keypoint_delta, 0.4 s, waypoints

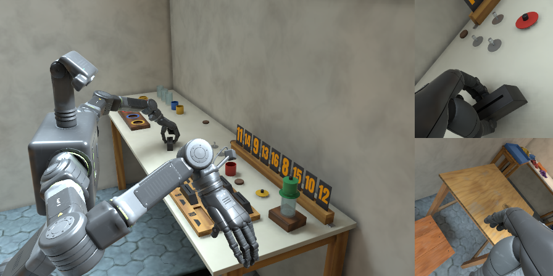R 56 558 679, 1 100 1, 72 0 -70, 96, tips 15 -12 123, 21 106 124, 4 106 125, -13 107 122, -28 104 102. L -208 819 1860, 0 100 0, -100 0 -9, 30, tips 15 -22 125, 24 -68 125, 6 -67 125, -10 -41 66, -21 -39 60. Base. Camera 850, 0 40 92, 100 1 0

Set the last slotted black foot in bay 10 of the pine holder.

R500500500t500500500m500500500r500500500 L500491500519501502483501499t501481496i499510498m500507498r500500495l501500497 B500500500
